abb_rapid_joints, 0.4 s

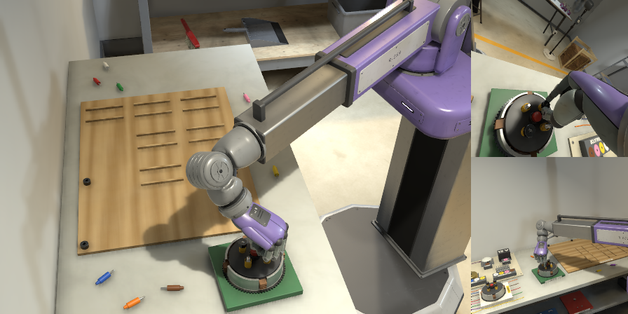R joints -19 86 224 33 -102 -114, 626 295 950, 0 -1 -100, -71 71 0, 0, tips 14 35 121, 16 63 122, 7 34 82, -8 31 74, -17 31 66. Torso joints 705. Base. Camera 997 916 1847, -32 -67 -67, -90 43 0
MoveAbsJ [-18.9,85.7,224.4,33.2,-101.9,-113.8], vmax, fine, tool0;
g_MoveTo 0.0;
Set_thumb [13.5,35.0,120.9];
Set_index [15.7,62.6,122.1];
Set_middle [6.7,34.1,82.5];
Set_ring [-8.1,30.5,74.4];
Set_little [-16.8,31.4,65.8];
Set_torso [704.8];
Set_base [0.0,0.0,0.0];

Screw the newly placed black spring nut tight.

MoveAbsJ [-17.8,84.9,121.0,34.4,-69.4,-69.8], vmax, fine, tool0;
Set_thumb [16.8,50.8,114.7];
Set_index [17.2,49.4,118.7];
Set_middle [6.7,31.8,75.9];
Set_ring [-8.0,28.8,68.0];
Set_little [-15.6,30.7,59.0];
Set_base [0.0,0.1,0.0];
